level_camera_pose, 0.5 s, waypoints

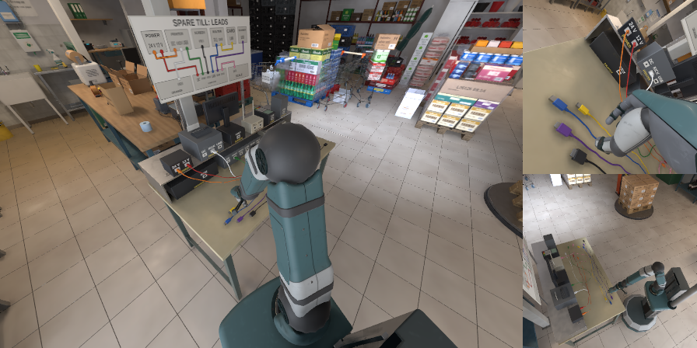R -91 656 526, 18 97 15, -65 0 76, 16, tips 15 25 124, 16 69 125, 6 43 74. Base. Head -28 42. Camera 766, 0 67 74, 100 0 0
R477664381518597515435500576016t500500500i500500500m500500500 B500500500 E500500

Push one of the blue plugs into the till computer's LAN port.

R478664381518597515435500576016 B502500577
